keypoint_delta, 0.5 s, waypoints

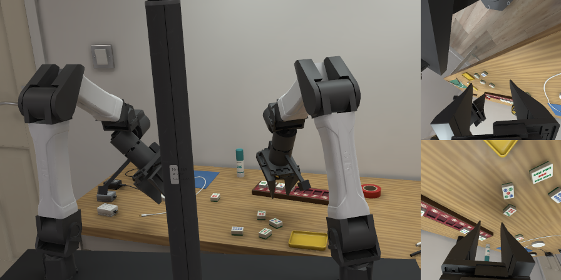R 153 561 1210, -11 90 42, -97 0 -26, 41. L -155 520 1135, 66 75 -6, -46 46 76, 75. Camera 634, -2 31 95, 100 6 0

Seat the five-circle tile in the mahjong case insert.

R500519456462502501478501465 L500500500
